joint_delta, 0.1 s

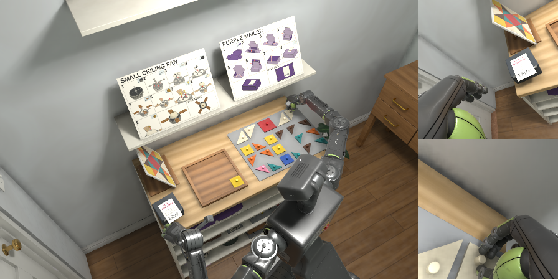R joints 79 72 -91 51 91 -43 5, 515 -672 860, -1 0 -100, 91 -42 -1, 14, tips 15 31 124, 24 60 125, 6 61 125, -10 40 66, -22 39 59. L joints 87 100 -44 125 100 -92 28, 309 397 1125, -1 -1 -100, -100 0 1, 96, tips 15 12 123, 21 -106 124, 4 -106 125, -13 -107 122, -28 -104 102. Torso joints 374. Base. Camera -173 638 2400, 46 -41 -79, -72 -70 -5

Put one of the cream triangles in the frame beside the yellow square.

R488497501497504511499494t500503501i500495500m500496501r500500500l500500500 B500500500
